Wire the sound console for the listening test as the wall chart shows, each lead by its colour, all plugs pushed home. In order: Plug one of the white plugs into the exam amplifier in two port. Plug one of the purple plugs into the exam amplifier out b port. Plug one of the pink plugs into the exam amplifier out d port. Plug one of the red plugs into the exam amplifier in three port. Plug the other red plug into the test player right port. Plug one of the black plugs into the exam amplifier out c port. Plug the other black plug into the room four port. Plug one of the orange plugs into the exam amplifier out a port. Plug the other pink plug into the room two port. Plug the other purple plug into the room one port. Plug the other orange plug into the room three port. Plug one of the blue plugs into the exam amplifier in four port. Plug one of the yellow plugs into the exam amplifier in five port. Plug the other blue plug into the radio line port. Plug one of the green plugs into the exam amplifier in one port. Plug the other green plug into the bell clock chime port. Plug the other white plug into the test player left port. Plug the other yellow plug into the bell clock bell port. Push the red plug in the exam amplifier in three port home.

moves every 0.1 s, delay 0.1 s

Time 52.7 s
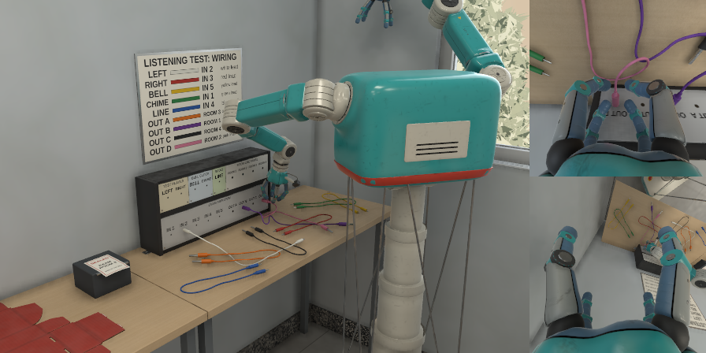C517 R606504739488599511408493461126t500427623i572500623m500572623r428500623e653496692 L511665711479596517509520402033t500522623i522500623m500476623r477500623e482576656

L511496470498459497500
L507499474499458497500
L505499475500458497500e497508492
L504500475500458497500e496507490
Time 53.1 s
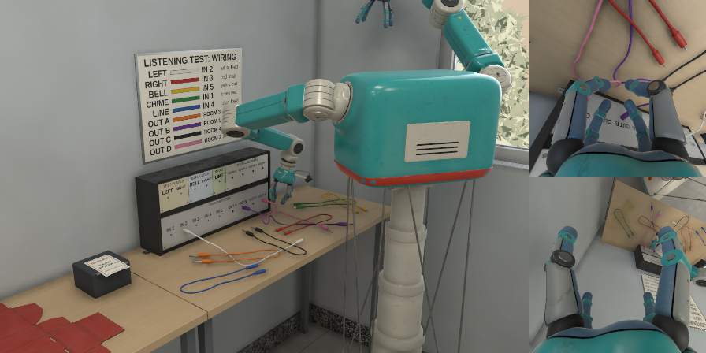C517 R606504739488599511408493461126t500427623i572500623m500572623r428500623e653496692 L516662698477597503562517424032t500523623i522500623m500477623r477500623e481580653

L504505475500457497500e495510487
L504511476501460497500
L504519480501467498500
L503522486501476499500
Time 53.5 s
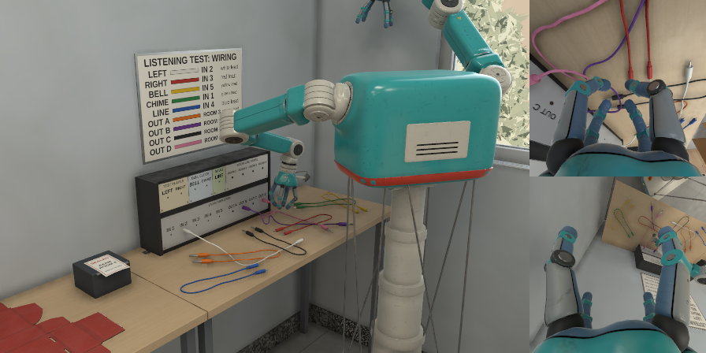C517 R606505739488599511408493461126t500427623i572500623m500572623r428500623e653496692 L518665687484598491596514475032t500523623i522500623m500477623r477500623e479584647

L502518493500488499500
L500511498
L500505499
hold
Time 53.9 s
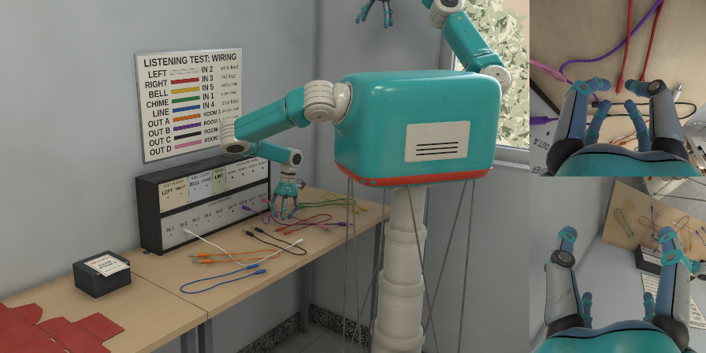C517 R606504739488599511408493461126t500427623i572500623m500572623r428500623e653496692 L519673684487598488599513497032t500523623i522500623m500477623r477500623e480590644

hold
L500501499501503500500
L500504498501506500500
L500511495500509500500
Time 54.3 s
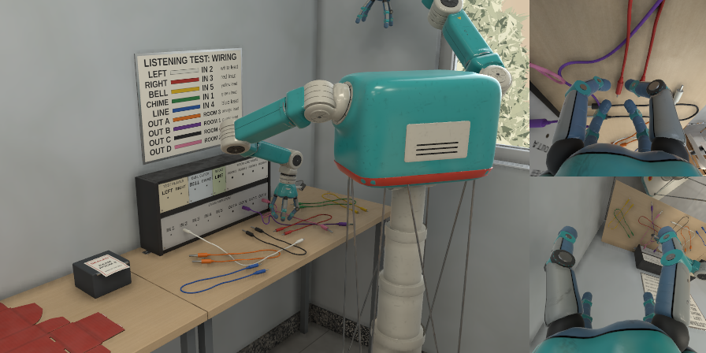C517 R606504739488599511408493461126t500427623i572500623m500572623r428500623e653496692 L519674684487598488599513495032t500523623i522500623m500477623r477500623e480590644

L500516494500512500500
L500517496501508500500
L499514499501503500500
L500509499
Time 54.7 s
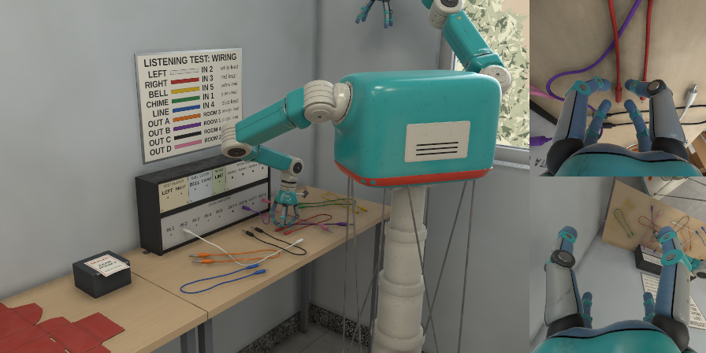C517 R606504739488599511408493461126t500427623i572500623m500572623r428500623e653496692 L519680682486599491597512482032t500523623i522500623m500477623r477500623e481593644

L500504499
L500502499
Li501500500
hold
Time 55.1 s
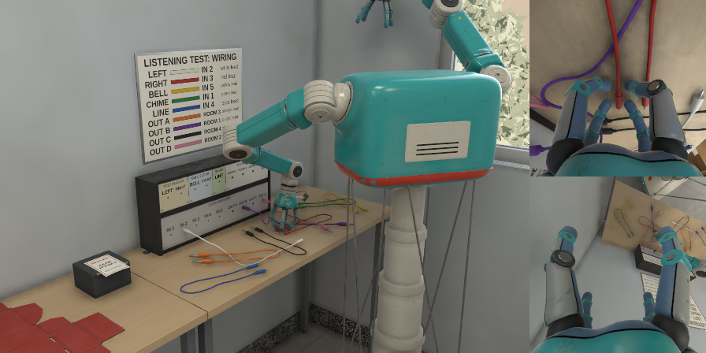C517 R606504738488599511408493461126t500427623i572500623m500572623r428500623e653496692 L519683682486599491597512481031t500521622i522500623m500477623r477500623e482594643

Lt500502501
Lt500498501i497500501m500504500r504500500
Lt500497501i496500501m500505500r505500500
L500501500t500497501m500505500r505500500
Lt500496500i495500500m500505500r506500500
Lt500495500i495500500m500505500r506500500
